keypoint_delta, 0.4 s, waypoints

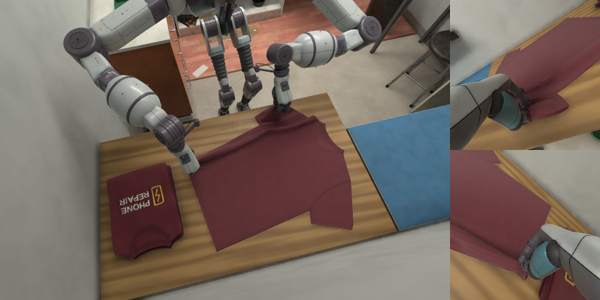R -190 925 353, -14 93 33, 36 36 -86, 0, tips 21 58 149, 32 66 153, 6 66 153. L 206 944 631, -2 100 5, -38 -6 93, 0, tips 24 -54 151, 36 -70 154, 6 -66 152. Base. Camera 1801, -4 92 40, 100 5 0

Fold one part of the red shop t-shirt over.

R500500500500501500500501500t505525487i497481491m501492495 L511453479492496518492499518t502473487i493521491m500507497 B500500500
